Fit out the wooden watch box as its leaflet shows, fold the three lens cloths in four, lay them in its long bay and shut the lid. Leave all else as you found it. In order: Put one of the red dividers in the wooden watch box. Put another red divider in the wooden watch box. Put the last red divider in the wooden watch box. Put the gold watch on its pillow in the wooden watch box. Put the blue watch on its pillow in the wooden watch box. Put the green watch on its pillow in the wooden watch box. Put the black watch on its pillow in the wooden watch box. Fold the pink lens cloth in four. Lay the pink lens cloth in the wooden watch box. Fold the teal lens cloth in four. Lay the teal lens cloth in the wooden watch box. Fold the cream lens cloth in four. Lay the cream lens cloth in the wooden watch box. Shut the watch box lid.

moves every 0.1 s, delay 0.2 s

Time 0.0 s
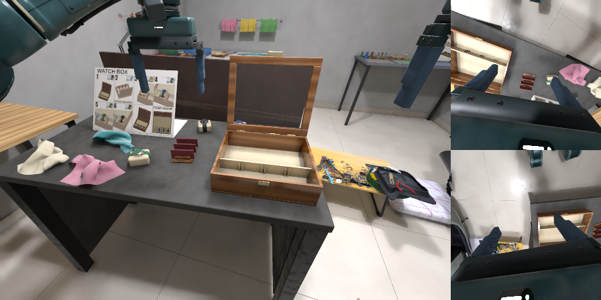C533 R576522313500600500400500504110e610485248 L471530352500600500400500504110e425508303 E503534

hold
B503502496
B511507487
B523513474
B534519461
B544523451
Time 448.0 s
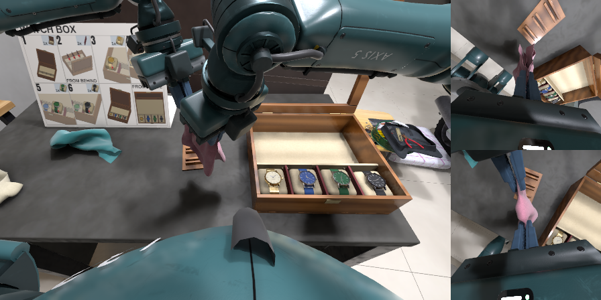C548 R496561313479593531574495567003e581522304 L483561327523596482574495567003e404515304 E506549

R528493516502487498500 L521493509502487498500e513489503
R528493516502487498500 L521493509502487498500
R528495516502488498500 L523494509502488498500
R529496516502489498500 L525496510502489498500
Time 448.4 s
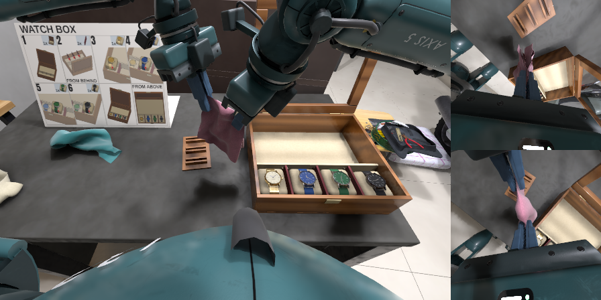C548 R508557320475593528559491580003e594525299 L492557331528595490560491580003e409511305 E506549

R530498515503490498500 L526498510503490499500
R530499515503491499500 L526499509503490499500
R529500515503491499500 L527500508503491499500
R529500516503491498500 L528500509504491498500
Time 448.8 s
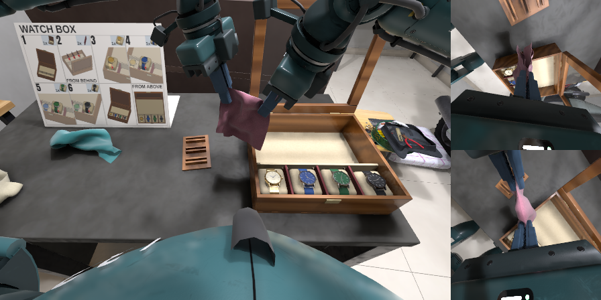C548 R521555327473592527545487588003e604527293 L503556336531595498545488588003e417508308 E506549

R529500516504491498500 L528500509504491498500
R530501515504491499500 L528500509504491499500
R530500515503491499500 L528500509504491499500
R530500515503491499500 L528500509504491499500
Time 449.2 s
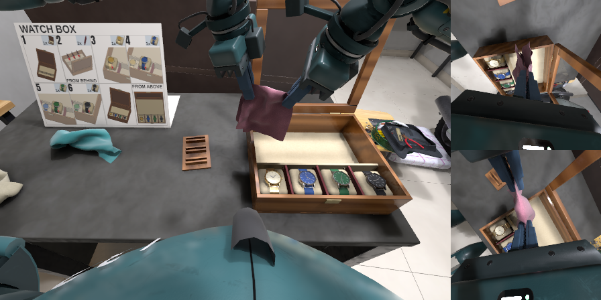C548 R533555333471591528532482593003e612530287 L514556340532594507532482593003e426505310 E506549

R529500515503491499500 L527500509503491498500
R529501515503492499500 L527500509503492498500
R529501515504492498500 L527500509504492499500
R528502513503493498500 L526501508503493499500
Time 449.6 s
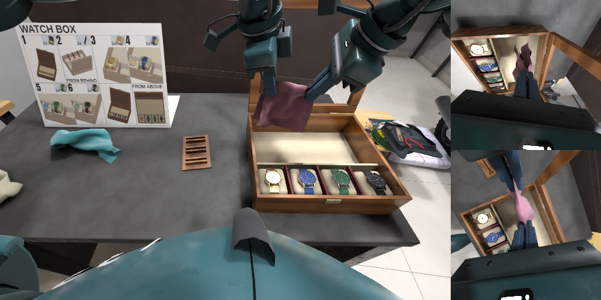C548 R546555340468590528519477595003e618533281 L526556344532593516519477595003e438503311 E506549

R526503512503495499500 L525503508503495499500
R524504511503496500500 L524505508503496499500
R523505509 L523506507
R523506508502499500500 L522506507502498500500
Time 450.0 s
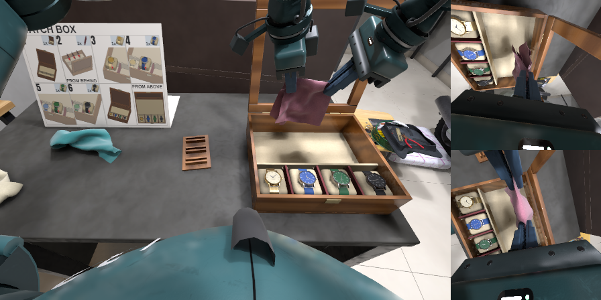C548 R558556346466590529509472596003e621535277 L537556348531592523510473596003e449503311 E506549

R523507508502499499500 L522506507503499500500
R522507508502499499500 L523506507503499499500
R522506508502499500500 L522507507502499499500
R522506508502499500500 L522507507502498500500
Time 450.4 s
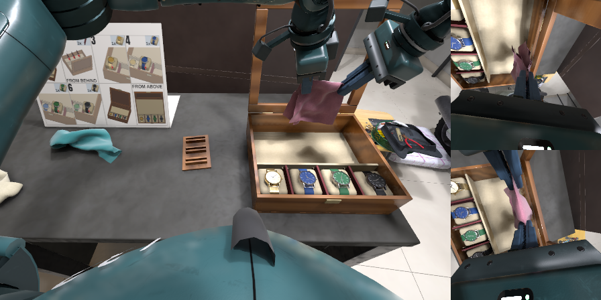C548 R568559350466589531506469595003e624536273 L547559351531591527507469595003e460505311 E506549

R521507508502499500500 L522506507503498500500
R520507508502499500500 L520507506
R516508506502499500500 L516508505
R512510505 L512510504501499499500
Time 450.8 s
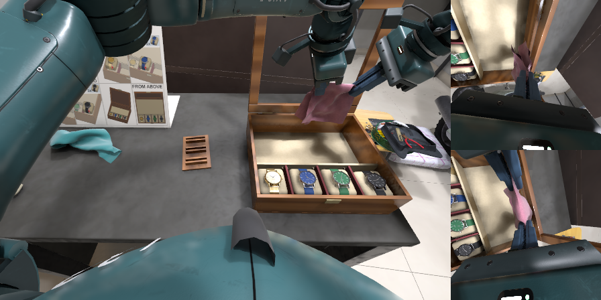C548 R577561353465588533505466594003e625538271 L557562354530590531504466594003e471509309 E506549

R507512503 L507512503
R503514502 L503513502501500500500
R501514501 L501514501
R500515500 L500514500
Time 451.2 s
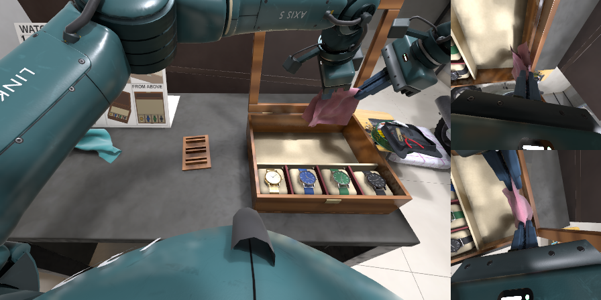C548 R583566356465587535504465593003e626540269 L562566356530590532503465594003e477513308 E506549

R500513500 L500513501
R500511500501499500500 L500512501
R500510500e501498499 L500510500
R500507501500500500500e501499498 L500506500
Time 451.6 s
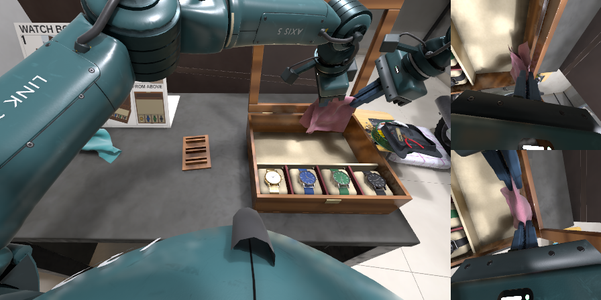C548 R583572356465587535504464593003e626542269 L562572356530589533504465593003e477516308 E506549

L500502500
R499501500 L500501500
hold
hold
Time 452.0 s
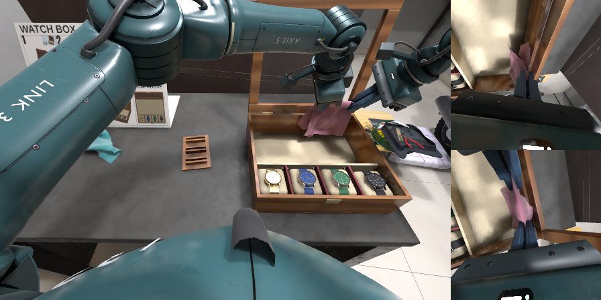C548 R583575356465587535504464593003e627542268 L562575357530589533504465593003e477517309 E506549

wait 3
R500502501502500500500 L500501502502500500500
R500504503504500500500 L500503503504500500500
R501505505505500499500 L500505505505500500500
R501505507507500499500 L500506506506500499500
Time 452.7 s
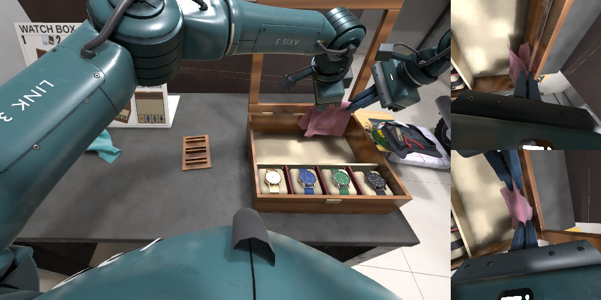C548 R583575356465586536504462593003e627542268 L562575357530589534504463593003e477517309 E506549

R500507506507500500500 L501507505507500499500
R500507504506500500500 L500507505507500500500
R500507502504500500500 L500507502505500500500
R500507501503500500500 L500507501
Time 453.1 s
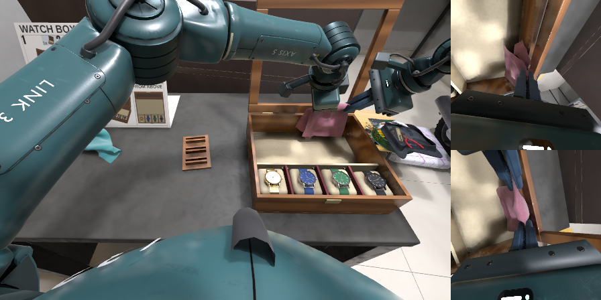C548 R583578359465583544504454589003e627544266 L562578359531585543504454589003e477517309 E506549

R500507499 L500507499501500500500
R500507497 L500507497
R500507494 L500506494
R500506492499500500500 L500505492499500500500
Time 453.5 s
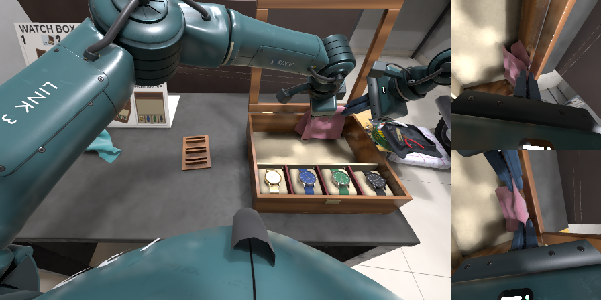C548 R583581359465581547503451587003e628545264 L562581359531584546504451587003e477517309 E506549

R500505491498500500500 L500505491498500500500
R500505491497500500500 L499505491497500500500e501496499
R500505490497500500500 L500506490497500500500e503492496
R500505490497500500500 L500505490497500500500e505490495
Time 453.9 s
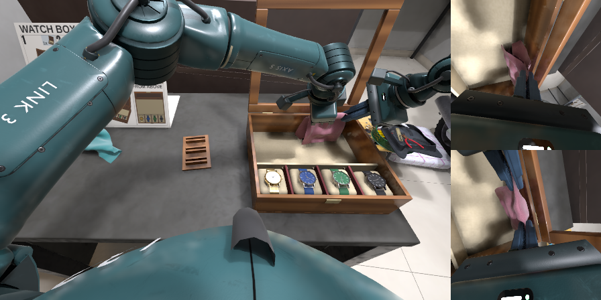C548 R583583356466582546503452588003e629545262 L562583356531584544504453588003e477517309 E506549

R500505490497500500500 L500505490497500501500e504492495
R500505491496500500500 L499505491496500500500e502496498
R500505491496500500500 L500505491496500500500
R500504492497500501500 L500504493497500500500
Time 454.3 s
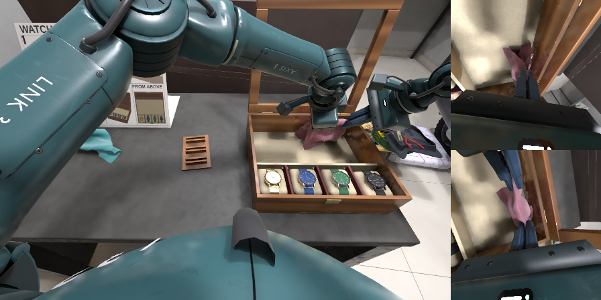C548 R583585351466584542504456590003e630545260 L562586352530586540504457590003e478514307 E506549

R500504494498500501500 L500504493498500500500
R500503496498500500500 L500503495498500500500
hold
hold
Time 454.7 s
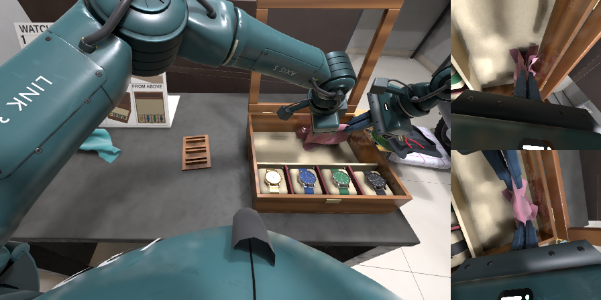C548 R583587348465585539504460592003e631545258 L562587349531588537504461592003e478513307 E506549

hold
R500500500
R500499500 L500499500
R500495499499500500500 L500496500499500500500
R500491499497500500500 L500491500497501501500
R500486499496501500500 L500486500496501501500
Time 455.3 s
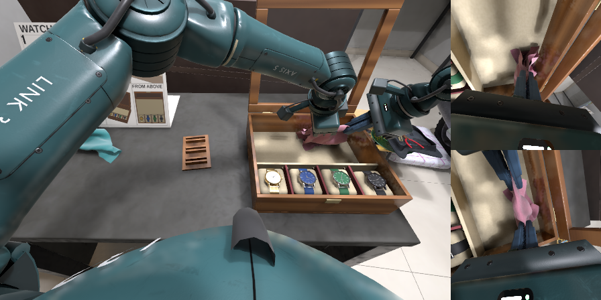C548 R583587348465586538504461592003e631545259 L562587348531588536504461592003e478514307 E506549

R500483499495502500500 L500483500495501500500
R500481499495502500500 L500482499495501500500
R500482498494501501500 L500482499495501500500
R500483496495501501500 L500482497495501500500
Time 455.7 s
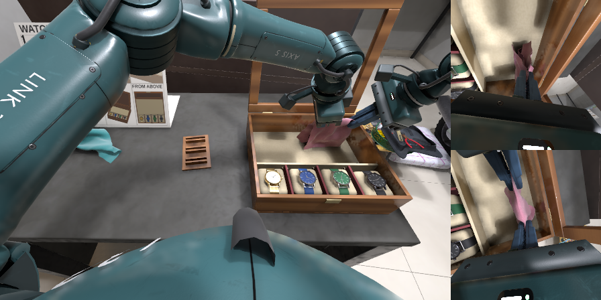C548 R583581347466588533506467594003e630544261 L562581348531590529505468594003e477513308 E506549

R500482493495501500500 L500482494495501500500
R500482489496500500500 L500482489495501501500
R500482486496500500500 L500482486496501501500
R500483483496500500500 L500482483497500500500
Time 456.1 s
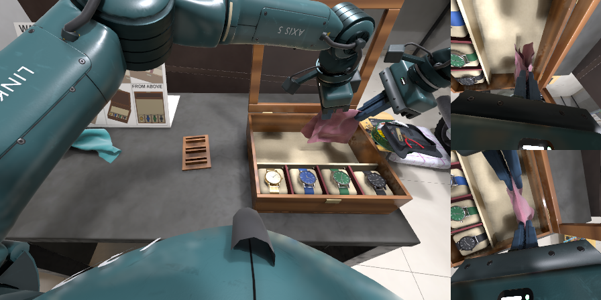C548 R583573345466590526507474596003e629541263 L562573346531592522507475597003e476512308 E506549

R500482482496500500500 L499482482496500500500
R500483481496500500500 L499484481496500501500
R500485480496500500500 L500485480496500500500
R500488477497500501500 L500489477497500500500
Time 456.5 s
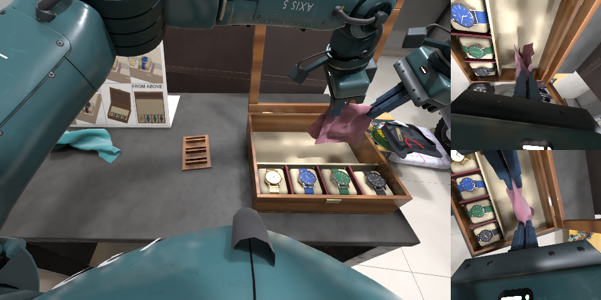C548 R583565338466591521507480598003e630539261 L562565339530594517507480598003e475507307 E506549

R500492475497500501500 L499492475497500500500
R500496474496500500500 L500496473496500501500
R499499473496500500500 L500499473496500501500
R500500472496500500500 L499500472496500501500
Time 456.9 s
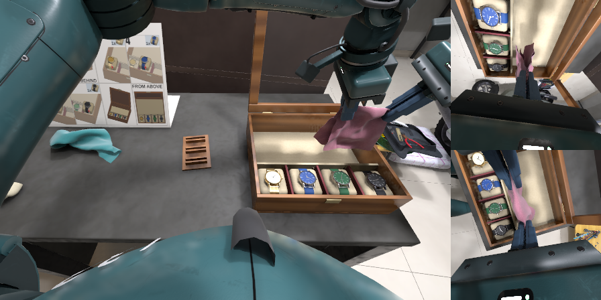C548 R583561328465592517507484598003e632537256 L562561329530594513507485599003e473503305 E506549

R500500471496500501500 L499500471496500500500
R500500471496500501500 L500500471496500500500e500486492
R500500472496500500500 L500501471496500500500e503479486
R500501473496500500500 L500501472496500501500e504478483
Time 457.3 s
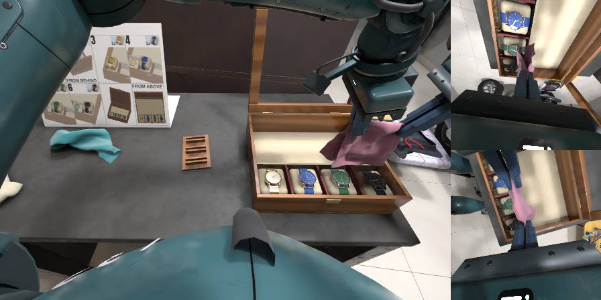C548 R583561316465593512508490599003e634536248 L562561317530595507507490599003e472500304 E506549

R500502474496500501500 L499502475496500501500e504481484
R500503476496500501500 L499503477496500500500e504485486
R500503477496499500500 L499504477496500500500e503488488
R500504478496499500500 L499504478496500500500e504490489
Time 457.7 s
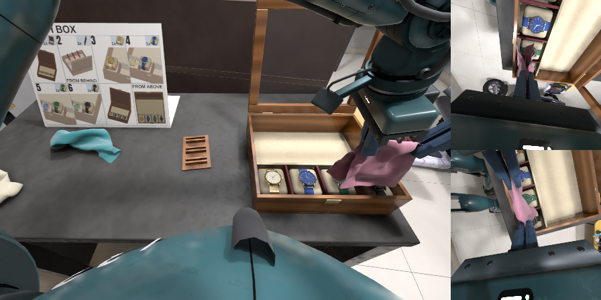C548 R583562304464593507508495600003e636535239 L562562305529596502507496600003e474491297 E506549

R500504479496500500500 L500504479496500501500e504491490
R500505479496500500500 L500505479497501501500e505493491
R500505480496500500500 L500505480497501500500e504494491
R500506482497500501500 L499506482496500500500e503496493
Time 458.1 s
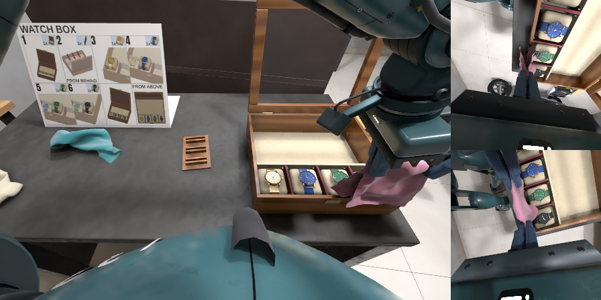C548 R583563295464593502507501600003e636534232 L562564296529596497507501600003e476487292 E506549

R500508486497500501500 L499507486e504498496
R500510491497500500500 L500510491497500500500e504502500
R500512495 L500512495497500500500e504505502
R500512497498500500500 L500512497e503506503
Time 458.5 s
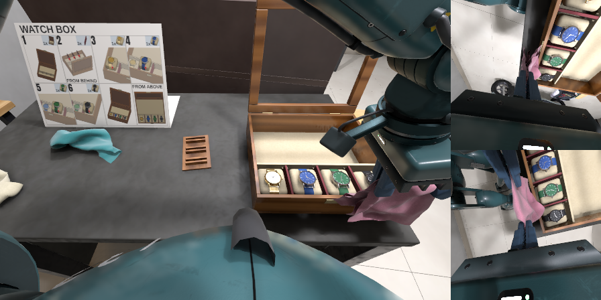C548 R583567288463593498507505600003e636533225 L562566289529596493507505600003e477485289 E506549

R500510498 L500511498499500500500
R500508500499500500500 L500509500499500500500
R500506500499500500500 L500506500
R500503500
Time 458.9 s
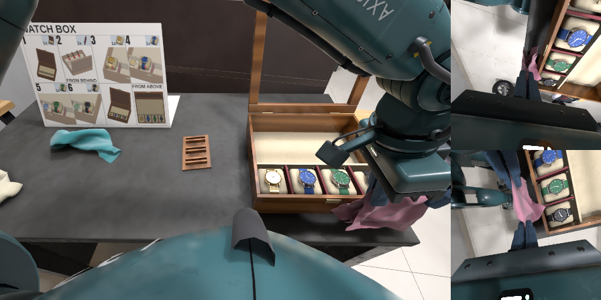C548 R583571287464593495507508599003e636533224 L562571288529595490507508599003e479486290 E506549

hold
hold
hold
hold
